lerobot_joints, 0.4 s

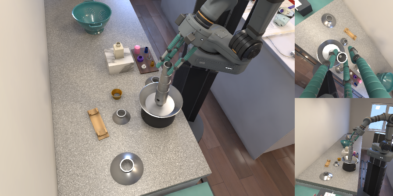R joints -50 102 -8 115 -16 49 86, 384 -191 333, 28 -43 -86, 42 -75 51, 43. Torso joints 865. Base. Camera 978 -176 912, -60 -7 -80, -21 97 8
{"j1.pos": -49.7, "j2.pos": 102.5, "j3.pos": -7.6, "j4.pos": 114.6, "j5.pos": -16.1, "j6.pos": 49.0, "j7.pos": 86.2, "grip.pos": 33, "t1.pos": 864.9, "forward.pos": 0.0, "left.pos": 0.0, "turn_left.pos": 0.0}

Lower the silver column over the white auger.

{"j1.pos": -49.8, "j2.pos": 102.0, "j3.pos": -7.0, "j4.pos": 115.3, "j5.pos": -16.2, "j6.pos": 47.7, "j7.pos": 87.4, "grip.pos": 31, "t1.pos": 864.9, "forward.pos": -0.1, "left.pos": -0.1, "turn_left.pos": 0.0}
